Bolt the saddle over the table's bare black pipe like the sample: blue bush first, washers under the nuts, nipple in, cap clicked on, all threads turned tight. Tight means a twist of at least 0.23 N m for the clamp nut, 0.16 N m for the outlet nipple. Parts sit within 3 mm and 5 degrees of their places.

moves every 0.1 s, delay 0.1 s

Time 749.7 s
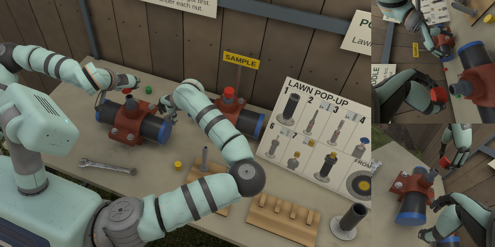C550 R485710439500600500440500580050t512508604i520571605m506571605e536672358 L452691453480578560405500469027t513483605i520443605m505443605e371657449

L501507497505502503500
hold
hold
hold
hold
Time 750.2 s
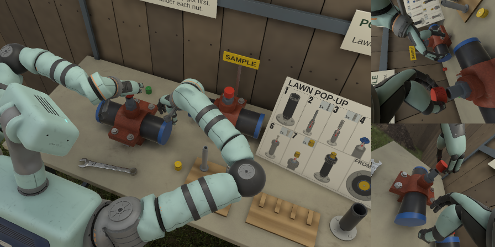C550 R485710439500600500440500580050t512508604i520571605m506571605e536672358 L453693452479574564405499470027t513483605i520443605m505443605e373657449

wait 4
L498499499
L497499500
L498499500
hold
hold
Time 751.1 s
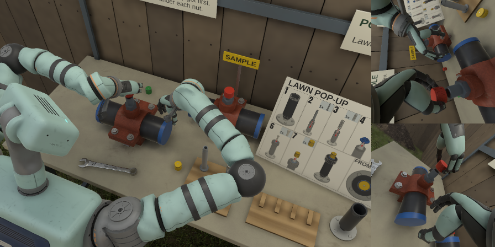C550 R485710439500600500440500580050t512508604i520571605m506571605e536672358 L453694453479574563405499470027t513483605i520443605m505443605e372658449

L498503500495500497500
L497508501491500495500
L497510500493500497500
L498510500
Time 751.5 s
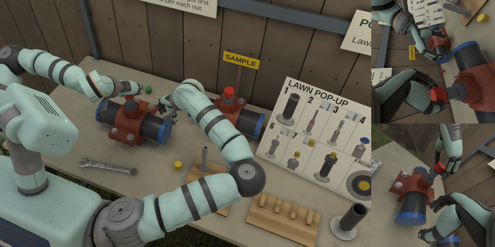C550 R485710439500600500440500580050t512508604i520571605m506571605e536672358 L452697453482581557405500470027t513483605i520443605m505443605e370661451

L499508499
L499506499
hold
hold
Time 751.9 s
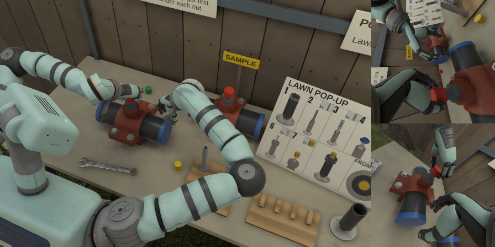C550 R485710439500600500440500580050t512508604i520571605m506571605e536672358 L453700453482581556405500470027t513483605i520443605m505443605e370663452

hold
hold
hold
Lt501489498i499505499m500505499
L498499499t500499500i500501500m500501500
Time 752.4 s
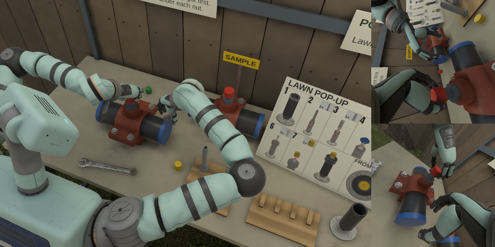C550 R485710439500600500440500580050t512508604i520571605m506571605e536672358 L453700453482581556405500470028t513483605i520442605m505443605e370663452

Lt500501500i500499500m500499500
Lt500501500i500498500m500498500
Lt500502500i500498500
Lt500502500i500497500m500498500
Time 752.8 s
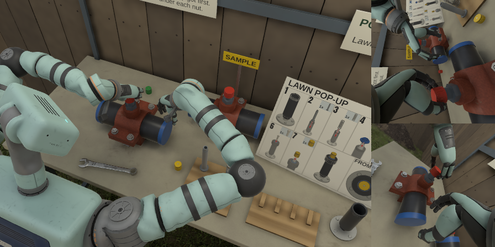C550 R485710439500600500440500580050t512508604i520571605m506571605e536672358 L452701453482581556405500470032t513486605i520440606m505441606e370663452

Lt500507500i500492500m500491500
Li500491500m500489500
Lt500504500
hold
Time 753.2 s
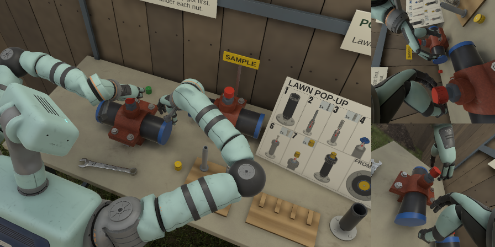C550 R485710439500600500440500580050t512508604i520571605m506571605e536672358 L452701453482581556405500470048t513492605i520431606m505431606e370663452

hold
hold
L499498500496500498500
L499497501488501496500
L498496501482502495500
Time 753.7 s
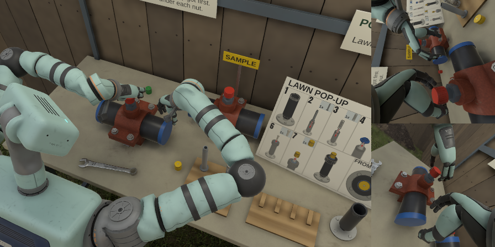C550 R485710439500600500440500580050t512508604i520571605m506571605e536672358 L453700453484584552405500470049t513492605i520430606m505429606e368664452

L497496502480502495500
L498496502480501495500
L498496502480501494500
L498497501480501494500
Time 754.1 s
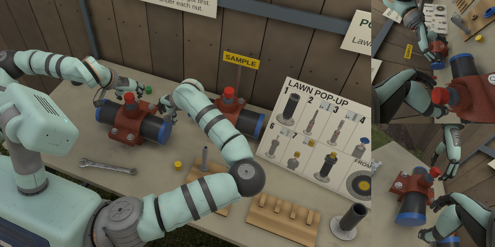C550 R485710439500600500440500580050t512508604i520571605m506571605e536672358 L452700453491595529404499472049t513492605i520430606m505429606e363668454

L498497502480501495500
L498497502485501496500
L499499500493501497500
L499499499
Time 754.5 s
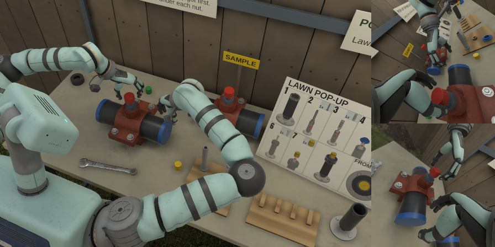C550 R485710439500600500440500580050t512508604i520571605m506571605e536672358 L452699453500600501403500474049t513492605i520430606m505429606e358673455

L499498499500500500500
hold
L499499499
hold
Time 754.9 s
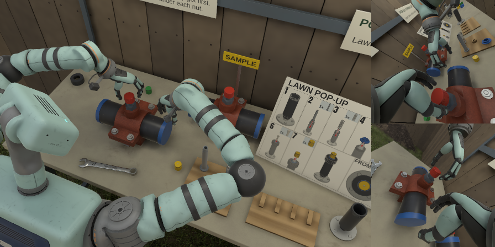C550 R485710439500600500440500580050t512508604i520571605m506571605e536672358 L452699453500600500403500474049t513492605i520430606m505429606e358673455

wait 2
Lt500495500i500504500m500506500
hold
Li500505500m500506500
Lt500496500i500505500m500506500
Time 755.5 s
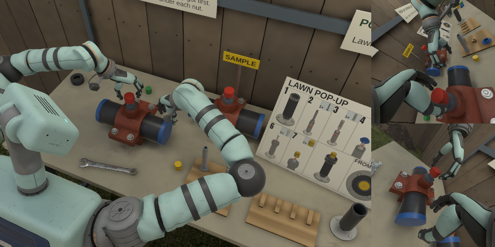C550 R485710439500600500440500580050t512508604i520571605m506571605e536672358 L452699453500600500403500474040t513488605i520434606m505435606e358673455

Lt500496500i500506500m500506500
Lt500496500i500506500m500506500
Lt500495500i500506500m500507500
Lt499500500i500506500m500502500
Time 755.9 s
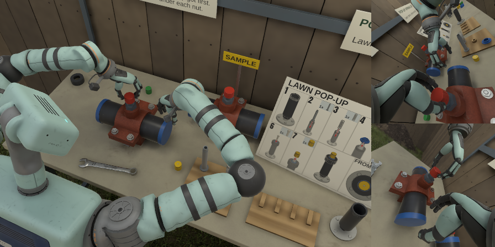C550 R485710439500600500440500580050t512508604i520571605m506571605e536672358 L452699453500600500403500474030t513485605i520441606m505441606e358673455

Li500506500m500501499
Lt501484496i499507498m500509496
Lt503469490i498512495m499515493
Lt503469489i498513495m499515494
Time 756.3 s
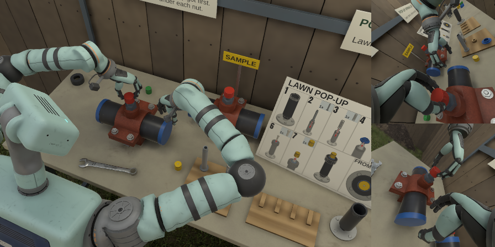C550 R485710439500600500440500580050t512508604i520571605m506571605e536672358 L452699453500600500403500474027t513484605i520444606m506443605e358673455

L499499499t503470490i498514495m499515494
L499501499
L499503499
L499504499
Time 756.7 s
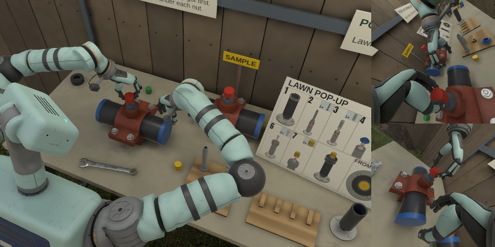C550 R485710439500600500440500580050t512508604i520571605m506571605e536672358 L452700453500600500403500474026t513482604i520444605m504443605e358674455

L499506500t503468488i498516495m500517494
L499509500t504464485i497518494m500518492
L499511500t505461482i497520492m500520491
L499513500t504461483i497520493
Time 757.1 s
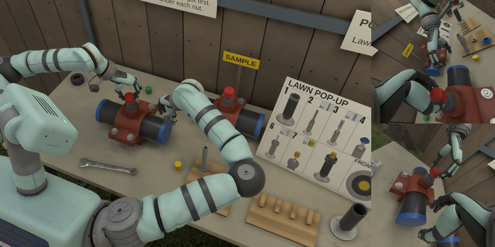C550 R485710439500600500440500580050t512508604i520571605m506571605e536672358 L452700453501600501403501474025t513482604i520444605m504443605e358674455

L499514500
L499514500
L499513500
hold
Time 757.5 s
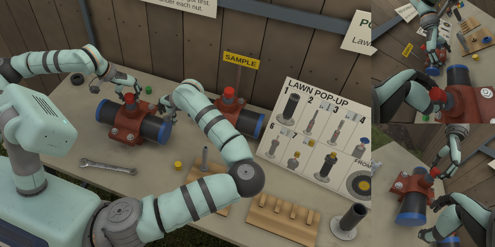C550 R485710439500600500440500580050t512508604i520571605m506571605e536673358 L452702453501600501403501474025t513482604i520445605m504444605e358676456

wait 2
L499507500
L499504500
L499501500
L499499500
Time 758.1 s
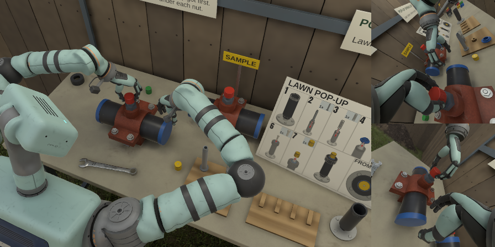C550 R485710439500600500440500580050t512508604i520571605m506571605e536673358 L452702453501600500403501474025t513482604i520445605m504444605e358675456

L499497500
L499496499
hold
Lt504463484i497518493m500518492
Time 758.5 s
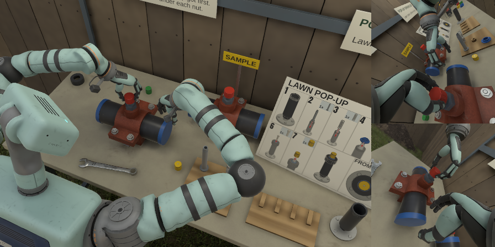C550 R485710439500600500440500580050t512508604i520571605m506571605e536672358 L452701453500600500403500474025t513482605i520445605m504444605e358675455

Lt502470489i498514495m500515494
Lt502471490
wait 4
L499496499
hold
hold
Lt501477494i498510497m500511496
Lt500492499i499504499m500504499
Lt500501500i500499500m500499500
Li500499500m500499500
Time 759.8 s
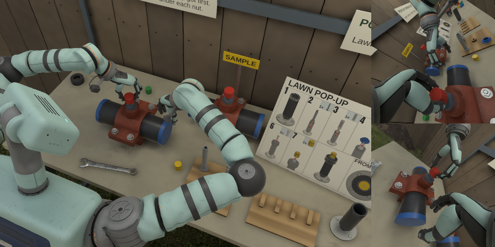C550 R485710439500600500440500580050t512508604i520571605m506571605e536672358 L453701453500600500403500474028t513485605i520444605m504443606e358674455

Lt500501500i500498500m500498500
Lt500501500i500498500m500498500
Lt500504499i500494499m500495499
Lt500507499i500490499m501490499
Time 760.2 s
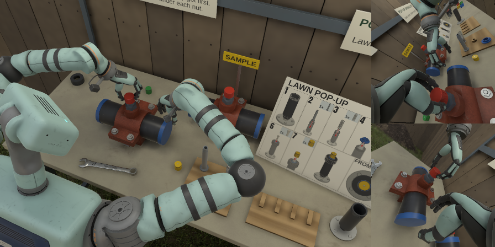C550 R485710439500600500440500580050t512508604i520571605m506571605e536672358 L452700453500600500403500474034t513487605i520440605m504440606e358674455

Lt500507500i500489500m501490500
Lt500504500m501493500
hold
hold
